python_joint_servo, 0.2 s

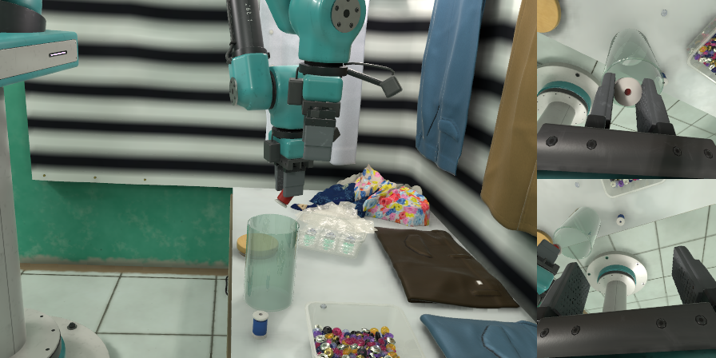R joints -1 60 93 -38 33 35, 691 -215 367, 0 0 -100, 0 -100 0, 94. L joints -17 81 87 -56 26 95, 658 -28 231, 5 2 -100, 43 -90 0, 27. Camera 646 -989 557, -3 95 -31, 100 5 6
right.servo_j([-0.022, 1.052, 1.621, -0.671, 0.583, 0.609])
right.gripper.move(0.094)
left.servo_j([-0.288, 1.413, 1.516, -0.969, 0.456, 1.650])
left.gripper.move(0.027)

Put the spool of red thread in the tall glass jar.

left.servo_j([-0.338, 1.428, 1.529, -0.866, 0.445, 1.614])
left.gripper.move(0.018)
